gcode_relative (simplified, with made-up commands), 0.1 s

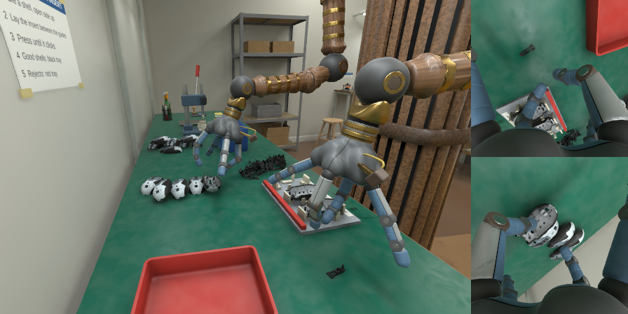R 546 -101 94, 42 11 -90, 91 -6 42, 68, tips 0 -43 178, 146 0 158, 0 44 179, -145 0 159. L 374 289 107, 26 -4 -96, 87 44 22, 23, tips 0 22 179, 146 0 157, 0 -21 179, -146 0 158. Camera 651 645 401, -23 -91 -35, -97 25 -1

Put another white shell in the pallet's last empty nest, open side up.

T2 G91 G1 X-3.7 Y8.2 Z-6.4 A-0.3 B2.8 C-3.0 S23.4
